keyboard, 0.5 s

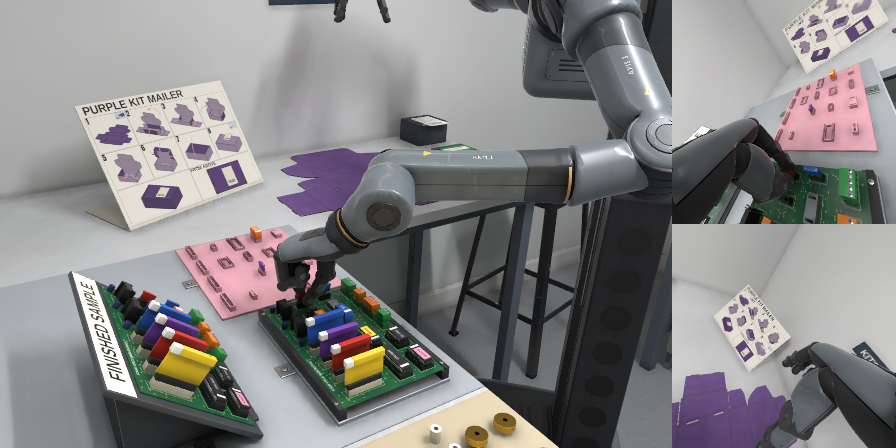R 64 104 1462, 0 100 0, -96 0 28, 96, tips 17 -13 122, 29 106 123, 6 107 125, -18 107 121. L -50 446 744, -12 99 7, 93 13 -35, 0, tips 14 -36 123, 24 -53 126, 6 -45 64, -14 -43 57. Base. Camera 1342, 0 41 91, 100 0 0

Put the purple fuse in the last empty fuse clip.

L> r10 z4 thumb 1 2 1 index 0 -1 0 middle 0 0 8 ring 0 2 6
